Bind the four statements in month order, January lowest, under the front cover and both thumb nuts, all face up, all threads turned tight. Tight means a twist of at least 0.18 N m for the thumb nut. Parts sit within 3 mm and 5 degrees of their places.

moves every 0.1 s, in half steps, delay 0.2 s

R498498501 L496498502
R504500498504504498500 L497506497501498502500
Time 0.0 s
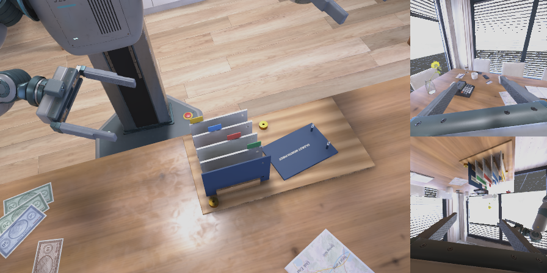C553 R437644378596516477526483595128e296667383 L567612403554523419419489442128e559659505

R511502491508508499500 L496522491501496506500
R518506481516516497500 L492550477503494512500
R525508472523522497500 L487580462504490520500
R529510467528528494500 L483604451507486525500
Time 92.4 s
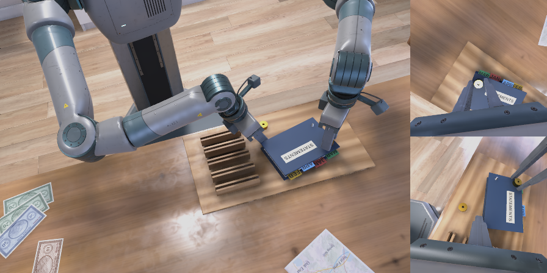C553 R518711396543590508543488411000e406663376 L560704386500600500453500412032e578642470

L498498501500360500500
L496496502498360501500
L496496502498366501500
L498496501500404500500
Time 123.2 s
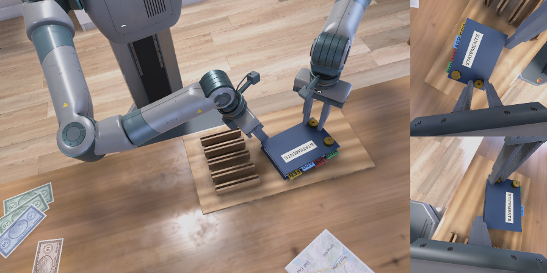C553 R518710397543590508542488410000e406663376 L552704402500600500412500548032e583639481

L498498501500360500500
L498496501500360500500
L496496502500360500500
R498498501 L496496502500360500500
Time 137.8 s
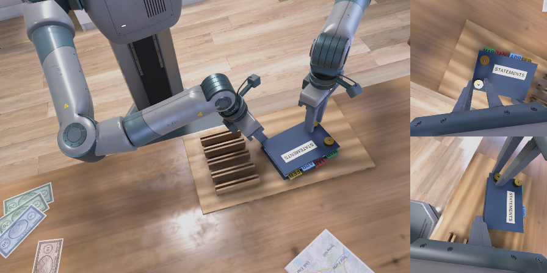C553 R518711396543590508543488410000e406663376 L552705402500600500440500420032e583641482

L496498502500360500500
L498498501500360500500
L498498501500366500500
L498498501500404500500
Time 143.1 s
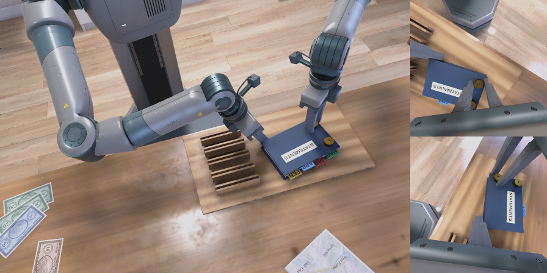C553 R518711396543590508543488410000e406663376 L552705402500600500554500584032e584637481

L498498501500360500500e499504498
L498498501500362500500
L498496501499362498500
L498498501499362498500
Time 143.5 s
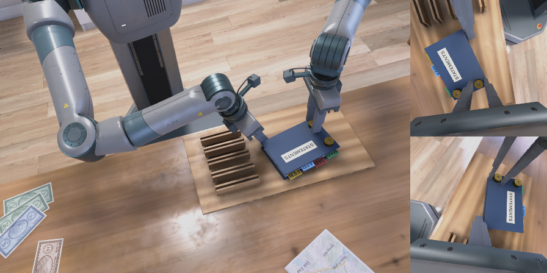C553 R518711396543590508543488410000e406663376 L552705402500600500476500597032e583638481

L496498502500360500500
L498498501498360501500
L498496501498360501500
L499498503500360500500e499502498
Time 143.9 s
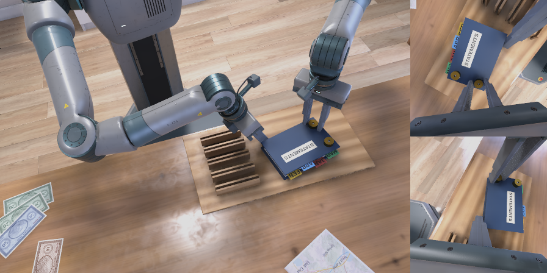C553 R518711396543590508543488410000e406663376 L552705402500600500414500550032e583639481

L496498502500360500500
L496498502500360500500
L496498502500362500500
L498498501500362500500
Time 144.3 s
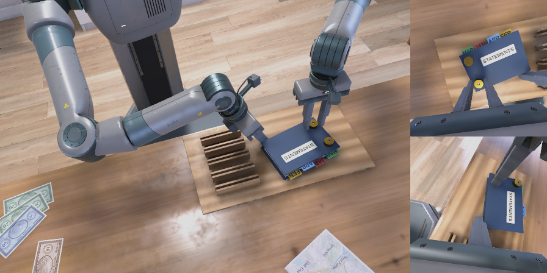C553 R518711396543590508543488410000e406663376 L552705402500600500404500472032e583640482

L498496501500362500500
L498496501500360500500
L498498501500360500500
L498498501500368500500
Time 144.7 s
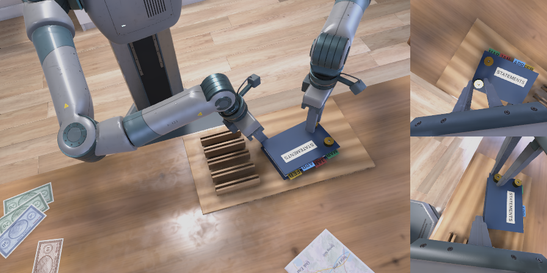C553 R518711396543590508543488410000e406663376 L552705402500600500462500407032e583642482

L498498501500406500500
L498496501500448500500
L496498502e498498496
Le499492494
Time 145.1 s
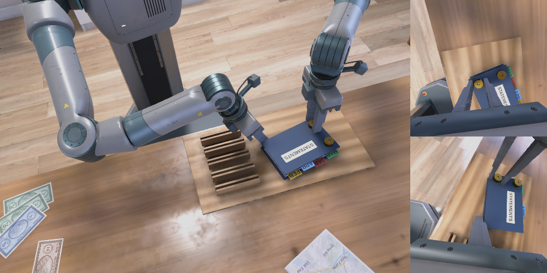C553 R518711396543590508543488410000e406663376 L552705402500600499525499403032e583643482

hold
hold
hold
hold
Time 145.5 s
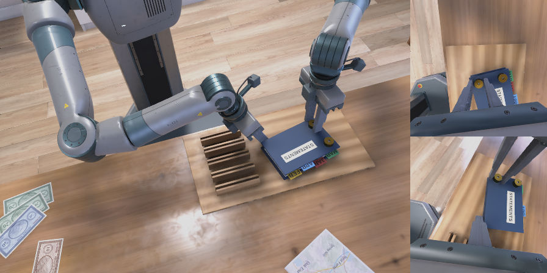C553 R518711396543590508543488410000e406663376 L552705402500600500534500406032e583642482

L498498501500500500487
hold
hold
hold
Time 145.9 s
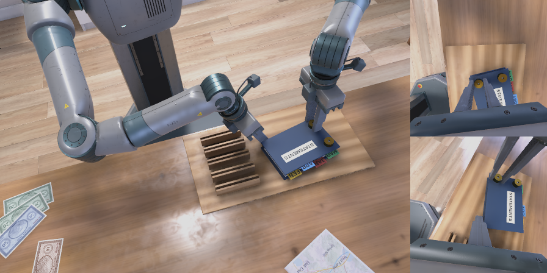C553 R518711396543590508543488410000e406663376 L552705402500600500533500406024e583642482

L498498501500522500493
L498498501499562498504
L498498501499598498500
L498498501499618498500
L498498501499624498500
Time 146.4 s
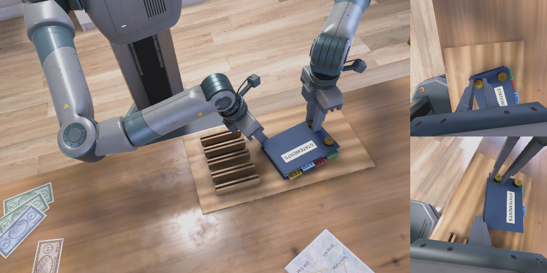C553 R518711396543590508543488410000e406663376 L552705402500600500515500401024e583642482

L498498501500626500500
L498498501500628500500
L498498501500628500500
L498498501499628498500e499492498
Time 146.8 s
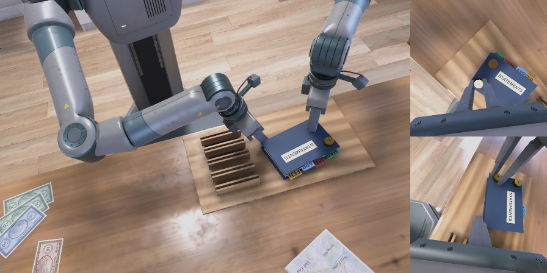C553 R518711397543590508543488410000e406663376 L552705402500600500454500411024e583641482

L498498501499626498500
L498498501499626498500
L498498501500628500500
L498498501502628499500
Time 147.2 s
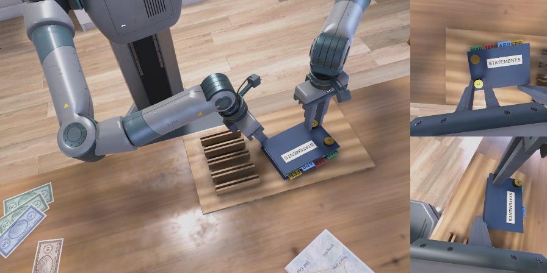C553 R518711396543590508543488410000e406663376 L552705402500600500404500473024e583640482

L498498501502628499500
L498498501500626500500
L498498501500628500500e500490496
L498498501500620500500
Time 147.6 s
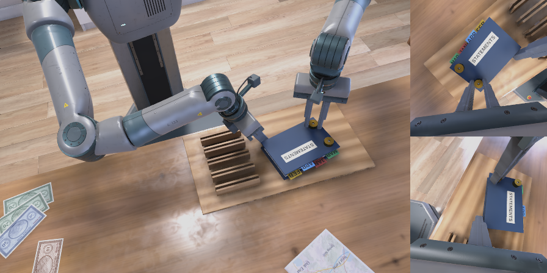C553 R518711396543590508543488410000e406663376 L552705402500600500407500537024e583639482

L498498501499606498500
L498498501499594498500
L496498502500586500500
L496498502500584500500
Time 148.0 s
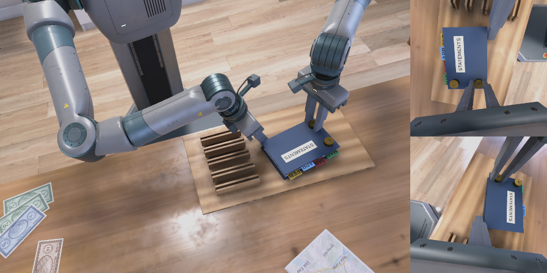C553 R518711396543590508543488410000e406663376 L552705402500600500452500588024e584638482

L496498502500582500500
L498498501500584500500
L498498501500584500500
L498498501500584500500
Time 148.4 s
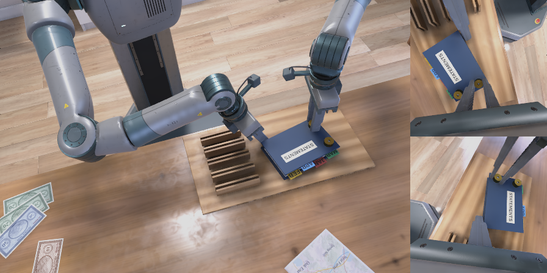C553 R518711396543590508543488410000e406663376 L552705402500600500499500600024e584638482

L498498501500584500500
L498498501499570498500
L498498501499544498500
hold
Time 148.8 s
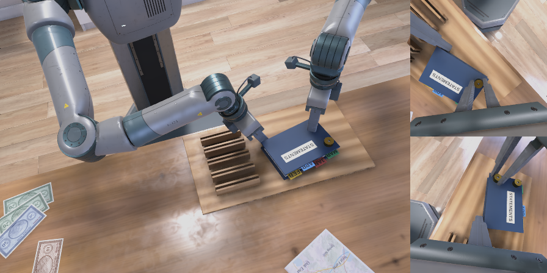C553 R518711396543590508543488410000e406663376 L552705402500600500550500587025e584637482

hold
L496496502500504500500
hold
hold
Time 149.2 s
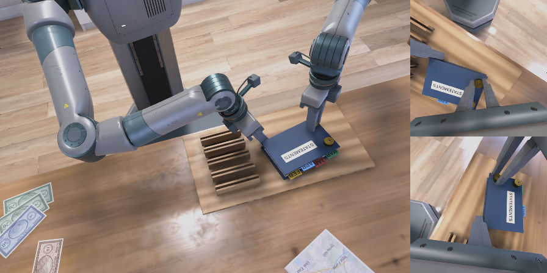C553 R518711396543590508543488410000e406663376 L552705402500600499561500579024e584637482

L496496502500522500500e498494496
L496496502500544500500
L498498501500562500500
L498498501502568499500
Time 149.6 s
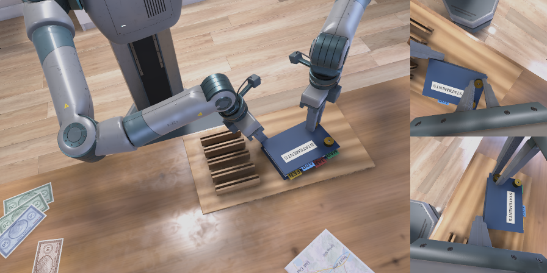C553 R518711396543590508543488410000e406663376 L552705402500600499563500578024e584637482

L498498501502570499500
L498498501502570499500
L498498501500568500500
L498498501500564500500
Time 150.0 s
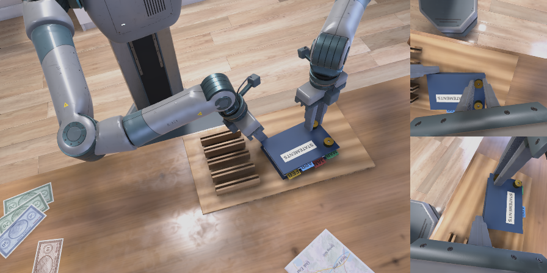C553 R518711397543590508543488410000e406663376 L552705402500600500586500550025e584636481

L496496502500548500500
hold
hold
hold
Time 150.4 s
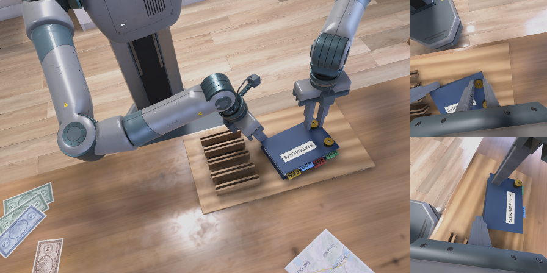C553 R518711397543590508543488410000e406663376 L552705402500600500599500517025e584636481

hold
L498496501500502500518
hold
hold
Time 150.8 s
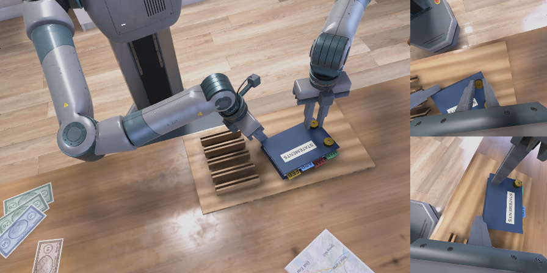C553 R518711397543590508543488410000e406663376 L552705402500600500599500513024e584636481

L498498501
R498496501 L498496501
R497482503 L498484501
R494462507 L496466502497500499500
R492426512 L496436511494500496500
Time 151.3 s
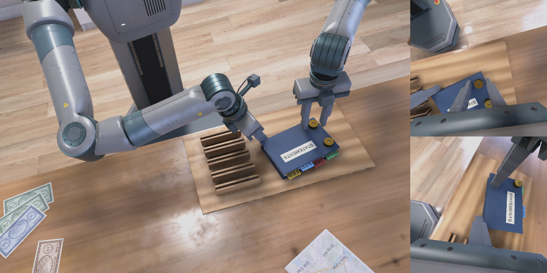C553 R518711397543590508543488410000e406663376 L552705402500600500599500512042e584636481

R485400515498502501500 L496412521490500493540
R461390515493502503500 L497400543484500488540
R434396510484502509500 L496400561475500483540e524454573
R405412503478502514500 L496408574471500478540
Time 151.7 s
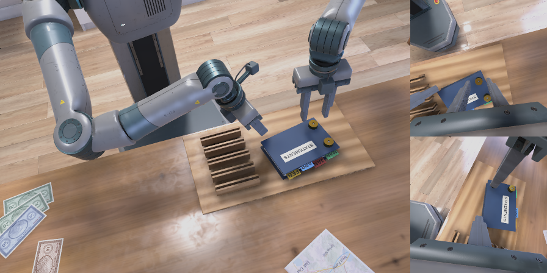C553 R516699398543590507542487410000e407658374 L552694404502600497599498512063e585632483

R388424499474502516540 L494414575469500479540
R380432496471504517540 L495430562475500483500
R383436493473504518540 L495450544482500488500
R404448495477502517540 L496472526
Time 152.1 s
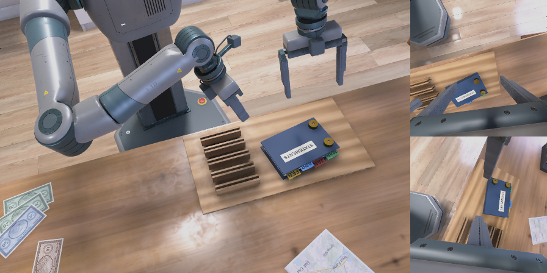C553 R502684399537593495542479412016e403646370 L552679416514597479598489513128e589625497

R428462495484502514540 L497486512497500497500
R457480497491500509540
R478490499495500504540
R489496500499500503519
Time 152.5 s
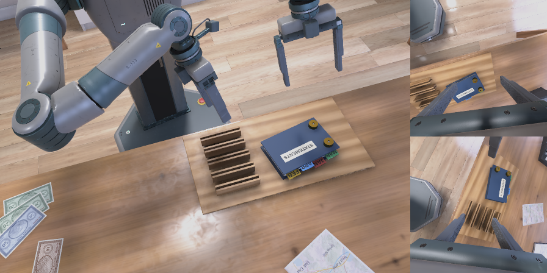C553 R487676398529594483543471414095e397635367 L552674420518595474598485514128e590623505

R495498502
R496498502500500500500
hold
hold
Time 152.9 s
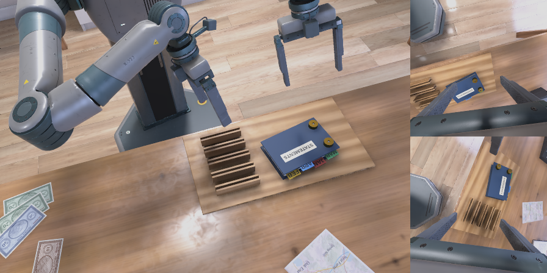C553 R485675398528594482543471415128e397633367 L552674420518595474598485514128e590623505

hold
hold
L498498501
hold
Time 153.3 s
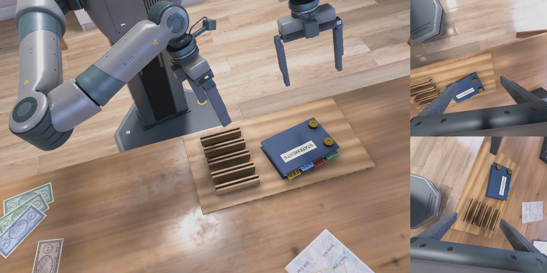C553 R485675398528594482543471415128e397633367 L552674420518595474598485514128e590623505

hold
hold
hold
hold
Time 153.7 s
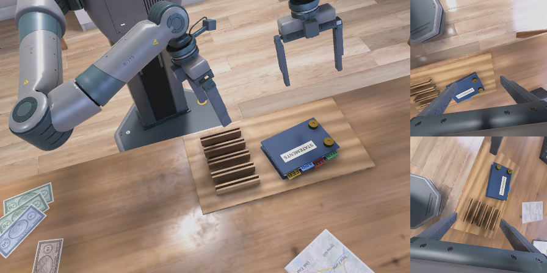C553 R485675398528594482543471415128e397633367 L552674420518595474598485514128e590623505

done
